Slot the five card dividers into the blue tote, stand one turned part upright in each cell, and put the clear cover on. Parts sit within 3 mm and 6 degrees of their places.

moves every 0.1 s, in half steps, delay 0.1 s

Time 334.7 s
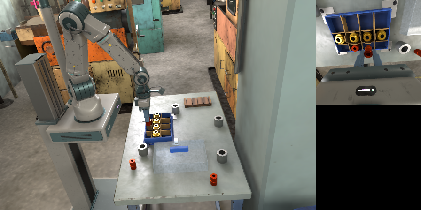C532 R468680509500600500498500400025e416551501

hold
hold
R500504498
R500510498
R500518500
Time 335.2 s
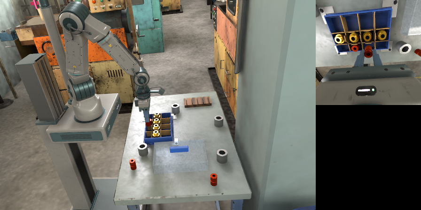C532 R468681509500600500498500400025e416551501

R500522500
R500522500
R500522500
R500526500
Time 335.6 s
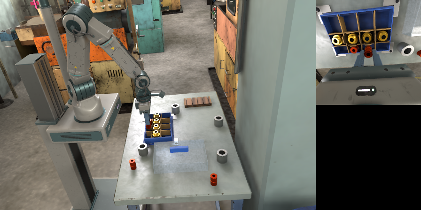C532 R468685509500600501498501400025e420553499

R500530500
R500528500
R500524500
R500516500
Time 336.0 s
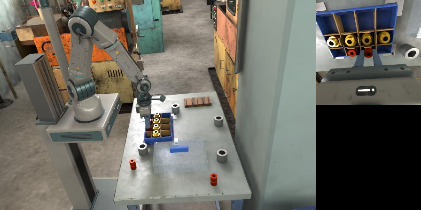C532 R468691509500600501498501400025e426556497

R500510500
hold
hold
hold
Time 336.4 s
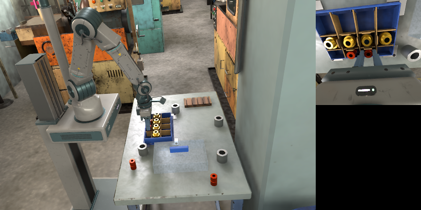C532 R468693509500600501498501400025e428557497

R500500500498500500510
R500500500498500500506
R500500500500500500500
hold
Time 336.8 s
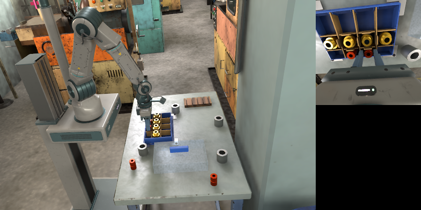C532 R468693509500600500498500400031e428556498

R500490500
R500472502
R497460490
R490462467
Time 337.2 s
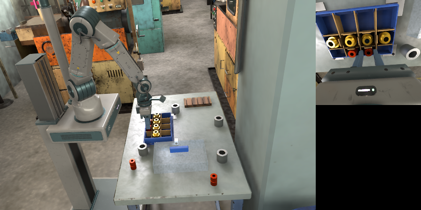C532 R468689509500600500498500400031e426555498

R483472440e448490482
R476480415e447496470
R472488398500500500510e450502462
R469494390
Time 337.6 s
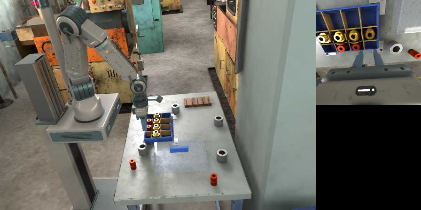C532 R464684495500600500498500400031e415553495

R469496390
R469496390
R468496392
R468500392
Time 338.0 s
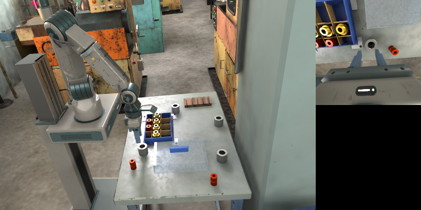C532 R458683473500600500498500400041e407555487

R471504402e467522456
R475508417
R483512440
R490516463
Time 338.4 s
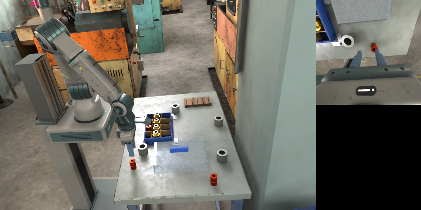C532 R453684454500600500498500400041e400559479

R496516483
R499510492
R500504498
hold
